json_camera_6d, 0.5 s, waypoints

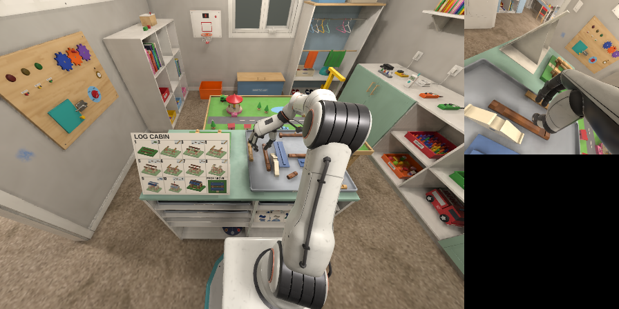R 163 -39 864, -1 66 75, -100 0 -1, 29, tips 22 42 176, 34 92 178, 9 92 178, -14 57 94, -31 56 84. Base. Head 0 48. Camera 692, 0 -67 -74
{"arm": {"position": [0.163, -0.039, 0.864], "rotation": [0.003, 0.751, -0.661, -1.000, -0.005, -0.010], "gripper": 0.029, "thumb": [0.022, 0.042, 0.176], "index": [0.034, 0.092, 0.178], "middle": [0.009, 0.092, 0.178], "ring": [-0.014, 0.057, 0.094], "little": [-0.031, 0.056, 0.084]}, "base": [0.000, 0.000, 0.000], "head": [0.001, 0.837]}

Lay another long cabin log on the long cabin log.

{"arm": {"position": [0.198, -0.030, 0.863], "rotation": [0.006, 0.744, -0.668, -1.000, 0.006, -0.003], "gripper": 0.029, "thumb": [0.022, 0.042, 0.176], "index": [0.034, 0.092, 0.178], "middle": [0.009, 0.092, 0.178], "ring": [-0.014, 0.057, 0.094], "little": [-0.030, 0.056, 0.085]}, "base": [0.000, 0.000, 0.000], "head": [-0.001, 0.836]}
